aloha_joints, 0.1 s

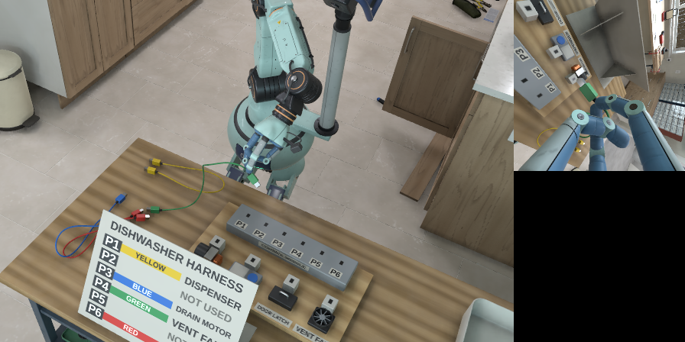R joints -40 -4 100 -54 57 120, 480 179 299, 69 -20 -70, 30 -80 53, 11, tips 0 29 102, 6 -2 141, -5 -3 141. Torso joints 152. Base. Camera 1393 563 1333, -64 -25 -72, -45 89 9
[-0.694, -0.071, 1.745, -0.938, 0.991, 2.099, 0.08, 0.000, 0.029, 0.102, 0.006, -0.002, 0.141, -0.005, -0.003, 0.141, 0.152, 0.000, 0.000, 0.000]

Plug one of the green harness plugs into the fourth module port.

[-0.810, -0.016, 1.848, -1.181, 0.986, 2.135, 0.17, 0.000, 0.028, 0.102, -0.014, -0.004, 0.128, 0.015, -0.005, 0.127, 0.152, 0.000, 0.000, 0.000]
